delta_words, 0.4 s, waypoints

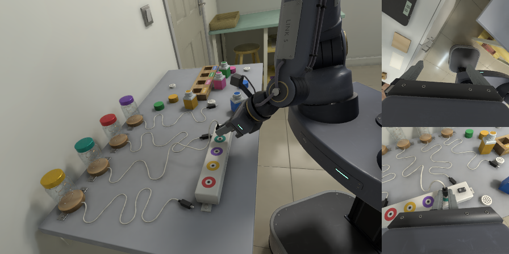R 16 393 514, -66 65 39, 51 0 86, 12. L 200 223 59, 0 100 0, -25 0 97, 110. Base. Camera 1296, -11 58 81, 98 19 0

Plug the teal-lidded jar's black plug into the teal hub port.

R right 1 down 10 tipaway 0 close 12 L right 0 tipaway 0 B500500500
